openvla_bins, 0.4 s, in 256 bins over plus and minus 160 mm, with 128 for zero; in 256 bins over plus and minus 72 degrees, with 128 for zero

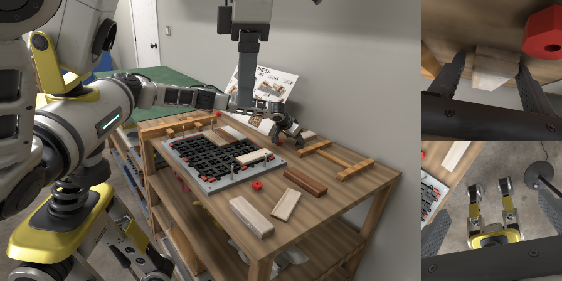R 54 -86 395, -2 89 46, -10 46 -88, 110. L 374 -6 1094, 56 50 66, -52 -40 75, 64. Base. Camera 1364, 2 -89 -46

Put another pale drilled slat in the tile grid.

128 128 128 128 128 128 255 128 128 128 128 128 128 74 128 128 128
